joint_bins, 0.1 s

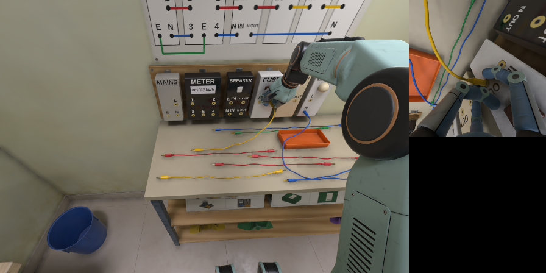R joints 12 22 73 10 51 -18, 640 -108 129, 40 1 -92, 92 2 40, 30, tips 0 27 101, 18 7 142, -20 7 142. Torso joints 106. Base. Camera 75 205 535, 70 -4 -72, -6 -100 0

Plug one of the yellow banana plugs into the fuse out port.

129 123 137 130 121 127 57 128 129 128 129 129 128 127 128 128 128 128 128 128
